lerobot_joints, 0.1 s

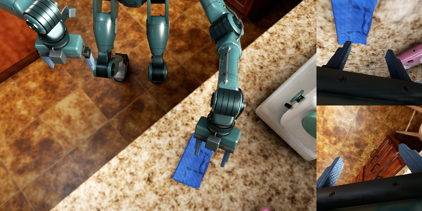R joints 112 26 -93 87 -70 98 -118, 472 -91 977, 0 0 -100, 0 100 0, 110. L joints 78 29 -44 50 50 -85 -15, 700 332 898, 45 -1 -90, 37 91 17, 68. Torso joints 255. Camera 850 187 1651, -37 -2 -93, -7 100 1
{"right_j1.pos": 112.0, "right_j2.pos": 25.6, "right_j3.pos": -92.5, "right_j4.pos": 87.1, "right_j5.pos": -70.5, "right_j6.pos": 97.9, "right_j7.pos": -117.6, "right_grip.pos": 100, "left_j1.pos": 77.7, "left_j2.pos": 28.8, "left_j3.pos": -43.7, "left_j4.pos": 50.2, "left_j5.pos": 50.0, "left_j6.pos": -85.5, "left_j7.pos": -15.1, "left_grip.pos": 62, "t1.pos": 254.7}

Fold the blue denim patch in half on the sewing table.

{"right_j1.pos": 112.0, "right_j2.pos": 25.6, "right_j3.pos": -92.5, "right_j4.pos": 87.1, "right_j5.pos": -70.5, "right_j6.pos": 97.9, "right_j7.pos": -117.6, "right_grip.pos": 100, "left_j1.pos": 78.3, "left_j2.pos": 30.9, "left_j3.pos": -42.6, "left_j4.pos": 59.6, "left_j5.pos": 50.7, "left_j6.pos": -92.5, "left_j7.pos": -10.2, "left_grip.pos": 71, "t1.pos": 254.7}
